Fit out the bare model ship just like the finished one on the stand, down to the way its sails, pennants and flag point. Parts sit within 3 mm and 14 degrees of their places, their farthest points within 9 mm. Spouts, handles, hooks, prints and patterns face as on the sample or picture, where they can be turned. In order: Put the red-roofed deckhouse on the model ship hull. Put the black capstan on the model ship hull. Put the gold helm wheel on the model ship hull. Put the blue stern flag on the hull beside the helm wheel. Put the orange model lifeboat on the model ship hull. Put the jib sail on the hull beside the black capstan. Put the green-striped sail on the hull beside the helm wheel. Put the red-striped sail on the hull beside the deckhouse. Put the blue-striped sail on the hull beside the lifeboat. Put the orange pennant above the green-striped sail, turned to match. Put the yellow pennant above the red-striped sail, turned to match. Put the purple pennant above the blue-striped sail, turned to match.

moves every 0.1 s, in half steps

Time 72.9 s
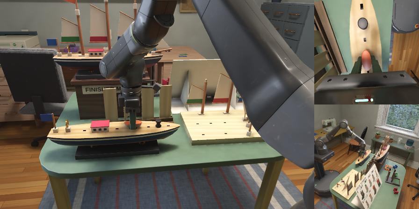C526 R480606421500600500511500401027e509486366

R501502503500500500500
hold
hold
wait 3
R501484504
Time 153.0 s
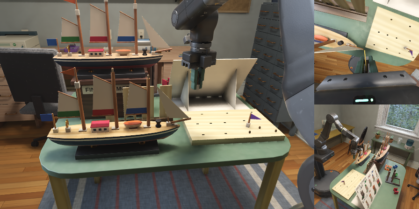C526 R536571430501600500588500548014e545464360

R434464503499460502500
R436464503499462502500
R437464501500462500500
R435464501500460500500
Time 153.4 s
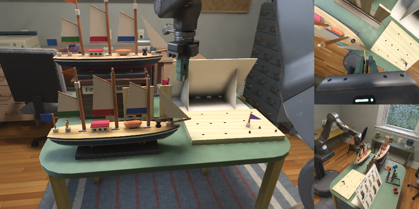C526 R522562430500600500570500572014e540463356

R433464500500460500500
R434466498499462502500
R430466495499462502500
R427468492500462500500
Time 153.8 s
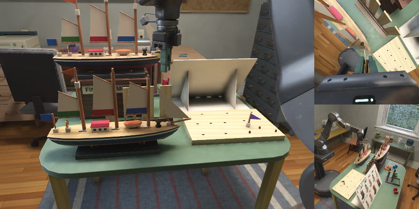C526 R507554429500600500546500589014e535462354

R423470491500462500500
R421474490498462499500
R418474487498462499500
R412476486500462500500
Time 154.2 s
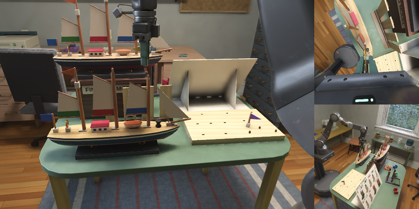C526 R490548425501600500519500598014e528464352

R407476484499462502500
R405482483499464502500
R409488482499468502500
R431498487500476500500
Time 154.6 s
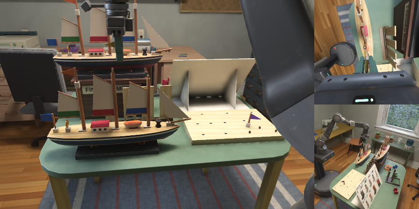C526 R470544420500600500494500600014e519467350

R454506494500484500500
R479508500
hold
hold
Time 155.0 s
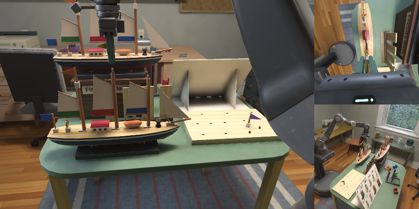C526 R466545420500600500489500599014e516469350

hold
R499502504
hold
hold
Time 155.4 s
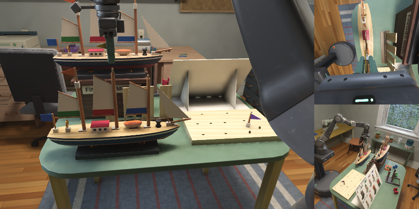C526 R466545420500600500489500599014e516469350

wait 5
R503500505
hold
hold
hold
R499510504
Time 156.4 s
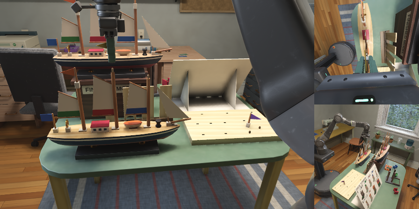C526 R466545420500600500489500599014e516469351

R496518505
R496520505
R499516504
R501512503
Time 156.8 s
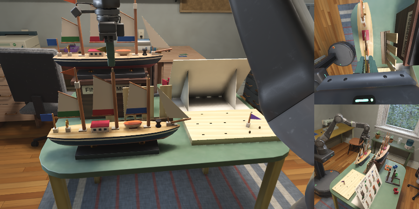C526 R466548420501600500489500599014e515470351

R501512504
R501512504
R501514504
R501514503
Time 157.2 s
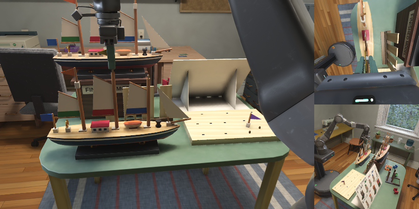C526 R466550420500600500489500599014e515470351

R501518503
R499520502
R499520502
hold
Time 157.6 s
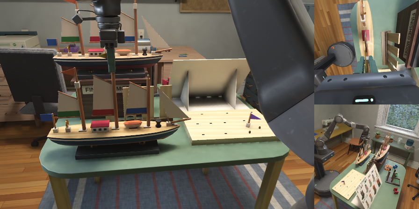C526 R466553420500600500489500599014e515471352

R501512503
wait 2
R501506504
R501502504500500500518
R501500504
